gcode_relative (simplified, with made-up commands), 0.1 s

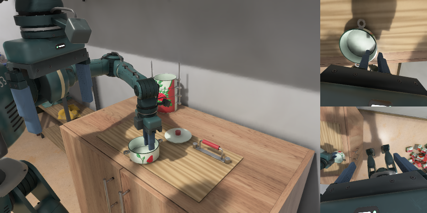R 352 17 383, 0 0 -100, 0 -100 0, 110. L 325 362 83, -1 0 -100, 79 -61 -1, 24. Base. Camera 656 -242 553, -38 82 -43, 91 41 -3

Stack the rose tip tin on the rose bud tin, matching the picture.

T2 G91 G1 X0.6 Y-2.6 Z-1.2 A-0.1 B-0.2 C0.4 S23.6
